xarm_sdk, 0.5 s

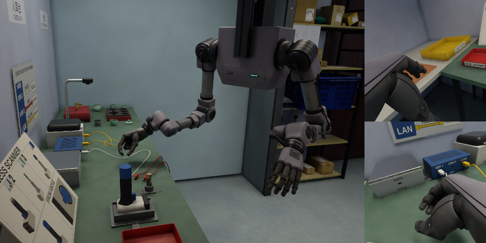R 446 -357 74, 64 27 -72, 38 -92 -1, 21, tips 15 29 124, 22 65 126, 5 65 125, -11 40 66, -27 37 59. L 378 308 139, 42 -20 -88, -84 -46 -30, 96, tips 15 12 123, 26 -105 124, 5 -106 125, -16 -106 122, -40 -102 103. Base. Camera 1193 627 569, -73 -63 -27, -66 75 3
right.set_servo_cartesian([446.5, -356.7, 74.2, -179.0, -43.9, 21.7])
right.set_gripper_position(183)
right.move_thumb(15.2, 29.0, 124.5)
right.move_index(22.0, 64.7, 125.7)
right.move_middle(5.0, 64.6, 125.4)
right.move_ring(-11.3, 40.2, 66.1)
right.move_little(-27.0, 37.4, 59.2)
left.set_servo_cartesian([378.0, 308.0, 139.5, -161.2, -21.0, -68.4])
left.set_gripper_position(850)
left.move_thumb(15.0, 12.0, 123.1)
left.move_index(25.9, -105.4, 124.4)
left.move_middle(5.0, -106.2, 125.3)
left.move_ring(-16.1, -106.4, 121.7)
left.move_little(-39.7, -102.0, 103.2)
base.move(0.0, 0.0, 0.0)

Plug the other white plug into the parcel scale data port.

right.set_servo_cartesian([445.5, -338.7, 67.0, -188.6, -41.9, 32.5])
right.move_thumb(15.3, 29.4, 124.5)
right.move_index(21.8, 64.3, 125.7)
right.move_middle(5.0, 64.2, 125.3)
right.move_ring(-11.6, 40.0, 65.6)
right.move_little(-27.3, 37.3, 59.2)
left.set_servo_cartesian([378.2, 307.9, 139.6, -161.2, -21.0, -68.4])
left.move_thumb(15.0, 11.9, 123.1)
base.move(0.0, -0.1, 0.0)
